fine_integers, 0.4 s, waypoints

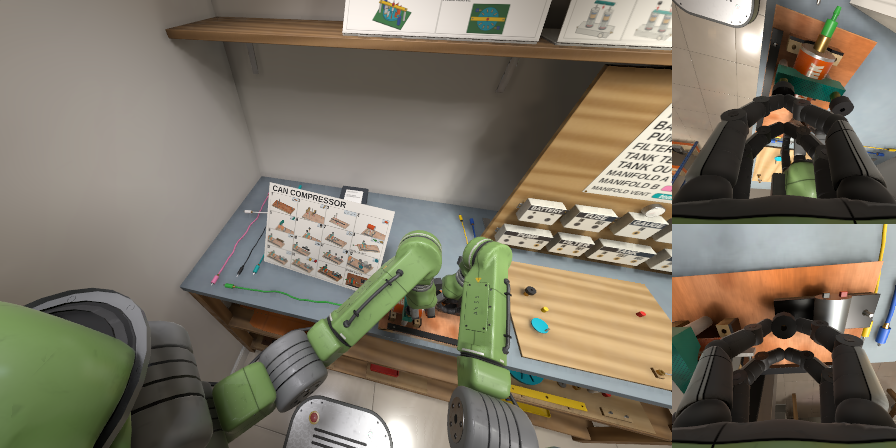R 466 -240 69, 0 0 -100, -5 -100 0, 21, tips 18 -18 146, 18 19 146, -18 6 142, -18 -6 142. L 406 -141 142, 7 -25 -97, 97 23 1, 0, tips 18 4 145, 18 -5 146, -18 -5 146, -18 5 146. Base. Camera 107 18 750, 65 15 -74, 23 -97 0
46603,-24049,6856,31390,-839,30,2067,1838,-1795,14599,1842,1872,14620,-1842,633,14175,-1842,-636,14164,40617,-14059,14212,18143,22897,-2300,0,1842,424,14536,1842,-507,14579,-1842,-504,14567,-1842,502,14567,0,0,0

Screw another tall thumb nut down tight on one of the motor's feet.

46848,-23431,6863,30707,-6594,-24,480,1836,923,13290,1842,-1780,12617,-1842,-1718,12789,-1842,1662,12777,40542,-13945,13031,18159,22955,-2408,0,1844,-1266,13697,1842,2184,13143,-1842,1871,13172,-1842,-1873,13172,-3,-1,-1
